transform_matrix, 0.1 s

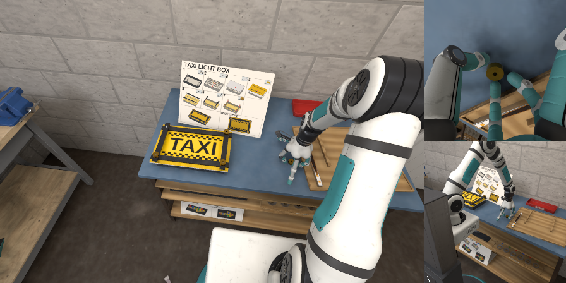R 539 -85 15, 0 0 -100, 12 -99 0, 37, tips 0 -27 146, 112 -36 130, 15 22 146, -16 22 147, -111 -36 131. Base. Head 8 53. Camera 15 197 796, 59 8 -80, 14 -99 0
matrix: 0.992 0.122 0.003 0.539 0.122 -0.992 -0.002 -0.085 0.003 0.003 -1.000 0.015; gripper: 0.037; thumb: 0.000 -0.027 0.146; index: 0.112 -0.036 0.130; middle: 0.015 0.022 0.146; ring: -0.016 0.022 0.147; little: -0.111 -0.036 0.131
base: 0.000 0.000 0.000
head: 0.140 0.926

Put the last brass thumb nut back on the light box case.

matrix: 0.993 0.122 0.003 0.538 0.122 -0.993 -0.001 -0.085 0.003 0.002 -1.000 0.013; gripper: 0.029; thumb: 0.000 -0.022 0.146; index: 0.113 -0.036 0.130; middle: 0.012 0.017 0.146; ring: -0.013 0.017 0.147; little: -0.113 -0.037 0.129
head: 0.138 0.926
